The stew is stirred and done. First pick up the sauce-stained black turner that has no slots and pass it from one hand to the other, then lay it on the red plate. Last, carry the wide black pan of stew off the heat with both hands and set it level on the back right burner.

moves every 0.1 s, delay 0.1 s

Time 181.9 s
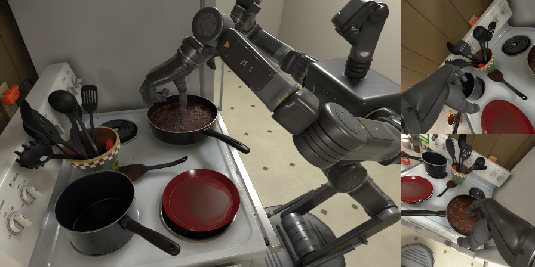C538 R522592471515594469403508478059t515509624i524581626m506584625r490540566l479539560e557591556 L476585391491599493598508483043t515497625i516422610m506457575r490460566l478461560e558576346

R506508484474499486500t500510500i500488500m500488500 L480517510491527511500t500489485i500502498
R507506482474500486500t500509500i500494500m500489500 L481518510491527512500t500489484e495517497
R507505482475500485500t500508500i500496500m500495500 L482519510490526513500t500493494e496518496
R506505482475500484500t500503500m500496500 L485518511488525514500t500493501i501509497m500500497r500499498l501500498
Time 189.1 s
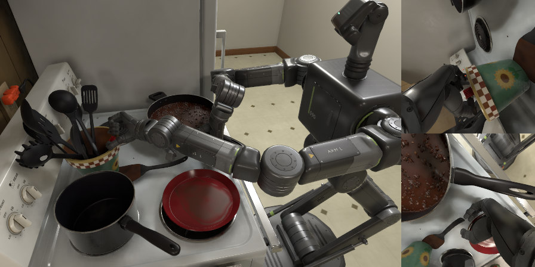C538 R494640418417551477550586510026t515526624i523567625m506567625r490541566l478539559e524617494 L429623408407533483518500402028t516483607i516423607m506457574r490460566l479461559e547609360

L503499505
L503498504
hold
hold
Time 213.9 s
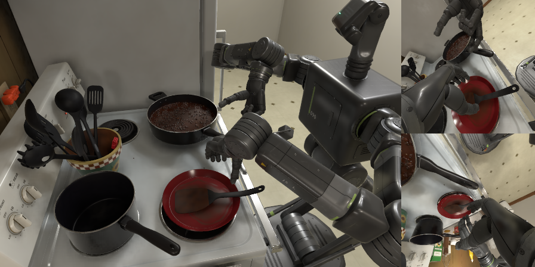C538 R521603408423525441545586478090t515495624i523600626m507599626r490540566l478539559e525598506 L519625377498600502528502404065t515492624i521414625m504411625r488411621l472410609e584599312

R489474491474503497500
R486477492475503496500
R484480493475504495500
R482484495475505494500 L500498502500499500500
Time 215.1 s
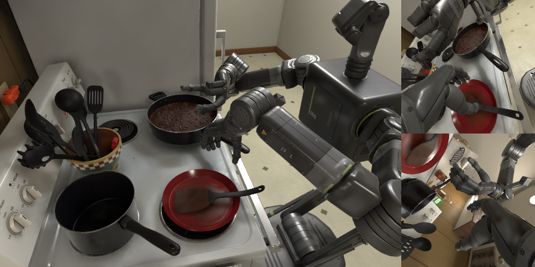C538 R491590413407494463537504407090t515494624i523600626m507600626r490540566l478539559e534638514 L518617390506600498564495423066t515493624i521413625m504412625r488411621l472410609e579588317

R472510538486515490500 L501488525499475498500
R474511539487515490500 L502490524499476499500e491476516
R475512541487514489500 L502492523500476500500e492476517
R477513541488514489500 L503493523500475500500
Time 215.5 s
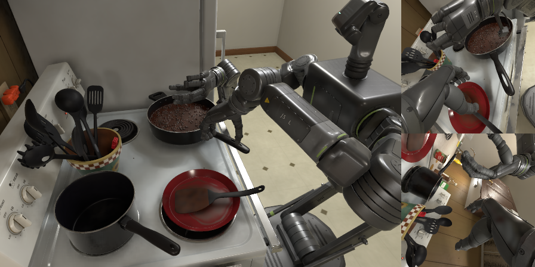C538 R479596430401504484515479403090t515494624i523600626m507600626r490540566l478539559e541649516 L518613400509600500587492451066t515493624i521413625m504412625r488411621l472410609e575578324

R479513541489514489500e514518499 L504495522500475501500
R480513542490514488500 L504496521501475503500
R481514543490514487500 L504497520501476503500
R482515543490514487500 L504499519501476504500
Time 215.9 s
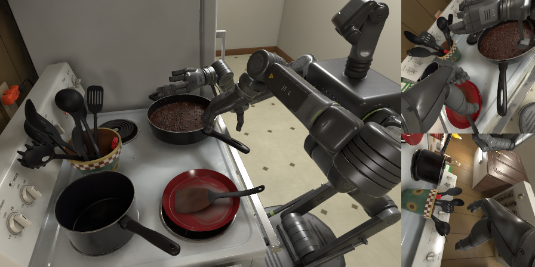C538 R469602450402520502490463408090t515494624i523600626m507600626r490540566l478539559e546655518 L519611410506600504599495486066t515493624i521413625m504412625r488411621l472410609e571569333

R483515543490514487500 L505501519501476505500
R485515544491513486500 L505503518501476506500
R486516544491512486500 L505506517502476507500e491483531
R487517544490512486500 L505509516502477508500
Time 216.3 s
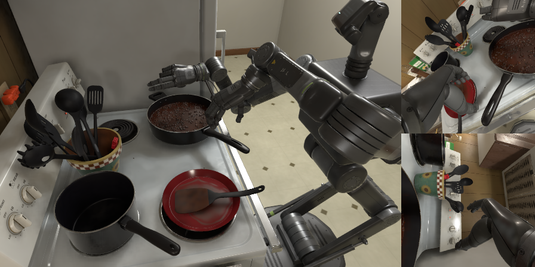C538 R462610470411542516464454419090t515494624i523600626m507600626r490540566l478539559e549657521 L520613418496600505597503522066t515493624i521413625m504412625r488411621l472410609e566562346

R489517544490512486500 L506514514502478509500
R491518544491511486500e503500507 L507520513502479509500
R493519545491511485500e503499507 L508525512502480508500
R495519543491510486500 L508525509501483506500
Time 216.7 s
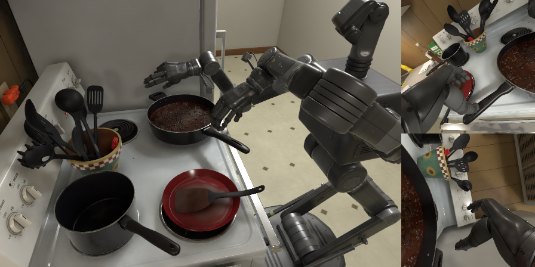C538 R457620490425562523441454434090t515494624i523600626m507600626r490540566l478539559e550656524 L522620424481598504584514552066t515493624i521413625m504412625r488411621l472410609e561560361

R496518539491509487500 L506519505500488504500
R498515531493507489500 L505511502500494503500
R500510520495505493500 L503504500
R501505510497503496500
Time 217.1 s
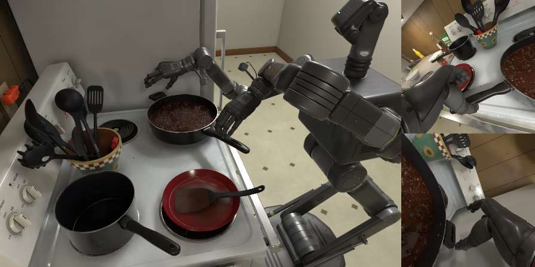C538 R456628506441577522426458447090t515494624i523600626m507600626r490540566l478539559e552655527 L523627427475597502574518564066t515493624i521413625m504412625r488411621l472410609e558561368

R501501503
hold
hold
hold
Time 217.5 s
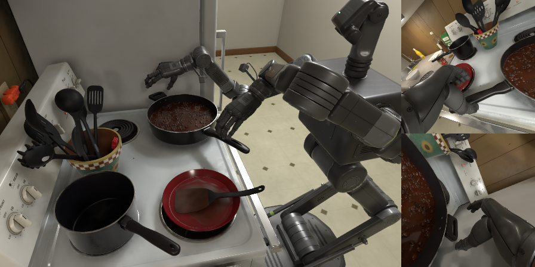C538 R456630507443579521424459449090t515494624i523600626m507600626r490540566l478539559e552655528 L523628427475597502575518564066t515493624i521413625m504412625r488411621l472410609e558561368

hold
hold
R502497498 L502499497
hold
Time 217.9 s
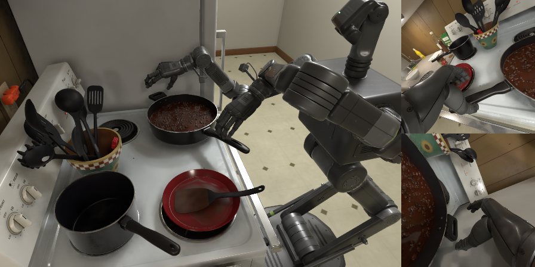C538 R456630507443579522424459449090t515494624i523600626m507600626r490540566l478539559e552655528 L523628427475597502575518564066t515493624i521413625m504412625r488411621l472410609e558562367

L501499498
hold
R501499499
L501500499
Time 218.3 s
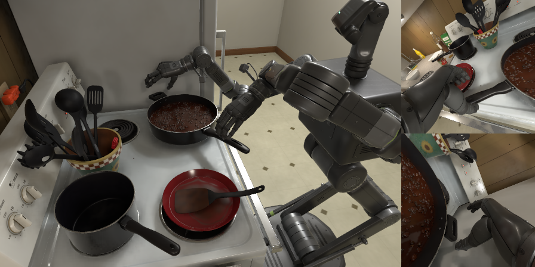C538 R456629507443579522424459449090t515494624i523600626m507600626r490540566l478539559e552655528 L523628426475597502575518564066t515493624i521413625m504412625r488411621l472410609e558562367

R501503499 L501503499
R500508499 L501507499
R500514500 L501513500
R500518501 L501517500e495507507
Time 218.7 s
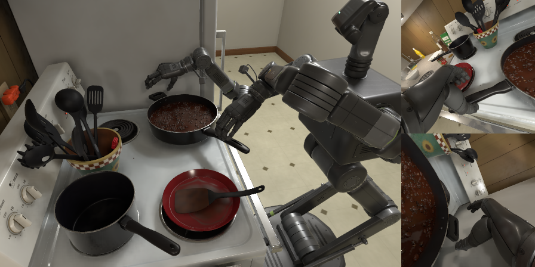C538 R456632507443579522424459449090t515494624i523600626m507600626r490540566l478539559e554657528 L523630426475597502575518564066t515493624i521413625m504412625r488411621l472410609e557563368

R499518500 L501518499e495507506
R499517500 L501518499e495507505
R499514500 L501515499e495508504
R498512500 L502511499
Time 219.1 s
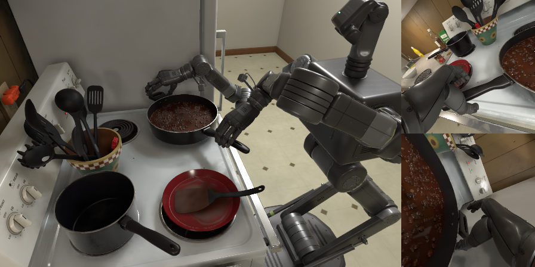C538 R455641508443579522424459449090t515494624i523600626m507600626r490540566l478539559e557661527 L523638426475597502575518564066t515493624i521413625m504412625r488411621l472410609e555567370

R496509501 L501509499
R496507501 L501508499
R497504501 L501505500
R498502500 L501503500
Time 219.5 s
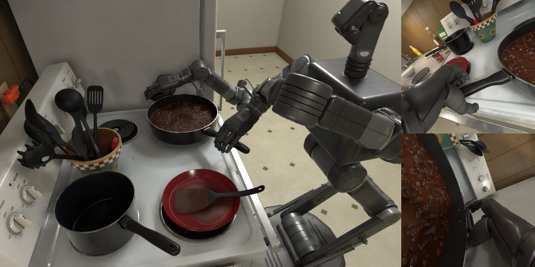C538 R453645508443579522424459449090t515494624i523600626m507600626r490540566l478539559e558662527 L523643426475597502575518564066t515493624i521413625m504412625r488411621l472410609e553569371

R500500500
hold
hold
Rt500505500i500496500m500496500 Lt500495500i500505500m500505500r500505500l500506500
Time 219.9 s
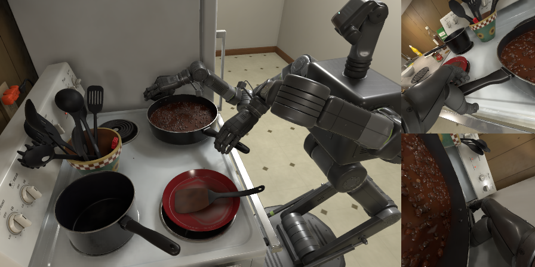C538 R452646509443579522424459449090t515494624i523600626m507600626r490540566l478539559e558662527 L523643427475597502575518564066t515493624i521413625m504412625r488411621l472410609e553569371

hold
Rt500504500i500496500m500496500 Lt500495500i500505500m500505500r500505500l500505500
Rt500504500i500496500m500496500 Lt500496500i500505500m500505500r500505500l500505500
Rt500504500i500496500m500496500 Lt500496500i500505500m500505500r500505500l500506500
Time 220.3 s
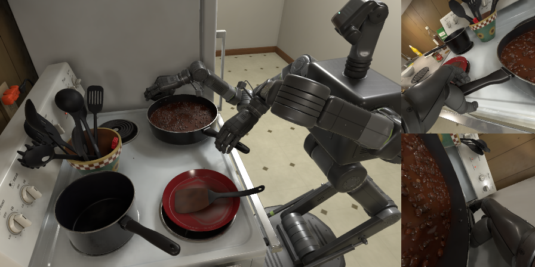C538 R452646509443579522424459449080t515500625i523595626m507595626r490540566l478539559e558662527 L523643427475597502575518564055t515488624i521419625m504418625r488417621l473417609e553569371

Rt500504500i500496500m500496500 Lt500496500i500505500m500505500r500505500l500505500
Rt500504500i500496500m500495500 Lt500496500i500505500m500505500r500505500l500505500
Rt500504500i500501500 Lt500496500i500505500m500505500r500505500l500505500
Rt500504500m500501500 Lt500496500i500505500m500505500r500505500l500505500
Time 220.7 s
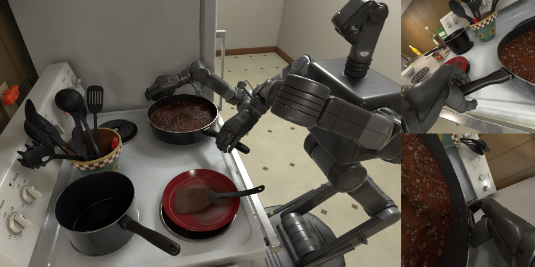C538 R452645509443579522424459449071t515505625i523590626m507590626r490540566l478539559e558662527 L523643426475597502575518564044t515483624i521425625m504424625r488424622l472424609e553569371

Rt500504500 Lt500496500i500505500m500505500r500505500l500505500
Rt500504500 Lt500496500i500505500m500505500r500505500l500505500
Rt500504500 Lt500496500i500505500m500505500r500505500l500505500
Rt500504500 Lt500496500i500505500m500505500r500505500l500505500
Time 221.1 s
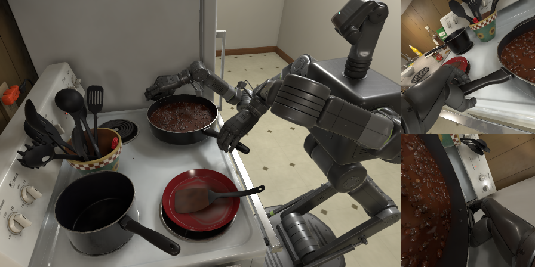C538 R452646509443579522424459449068t515509625i523592626m507592626r490540566l478539559e558662527 L523643427475597502575518564032t515479624i521432625m504431625r488430622l472430609e553569371

Rt500504500 Lt500496500i500505500m500505500r500505500l500505500
Rt500503500 Lt500495500i500505500m500505500r500505500l500505500
Rt500503500 Lt500495500i500505500m500505500r500505500l500505500
Rt500503500 Lt500495500i500505500m500505500r500505500l500505500
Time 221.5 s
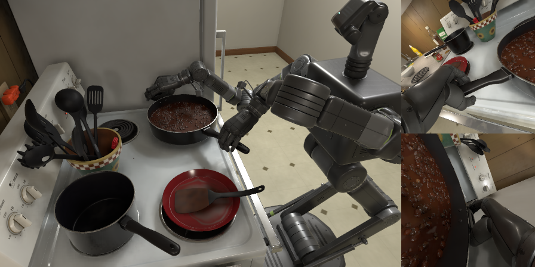C538 R452646509443579522424459449064t515514625i523592626m507592626r490540566l478539559e558662527 L523643427475597502575518564021t515473624i521438625m504437625r488437622l472437609e553569371

Lt500495500i500505500m500505500r500505500l500505500
Rt500502500 Lt500495500i500505500m500505500r500505500l501500500
Rt500502500 Lt500495500i500502500m500505500r500505500
Lt500499500i500500499m500505500r500505500
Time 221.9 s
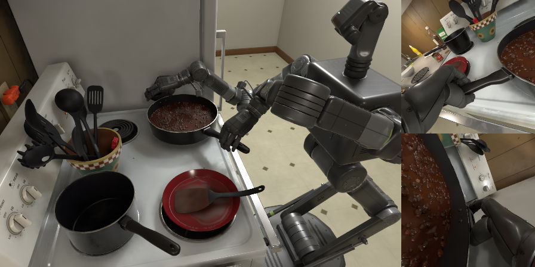C538 R452646508443579522424459449061t515516625i523592626m507592626r490540566l478539559e558662527 L523643426475597502575518564010t515468625i521443626m504444625r488443622l472440609e553569371

Rt500502500 Lm500505500r500505500
Lt501485495i499510497m500502498r500505500
Rt499502500 Lt503472488i499517494m500505496l500501500
Rt500504499i500497500m500497499 Lt505464482i498522491m500506495l500502500
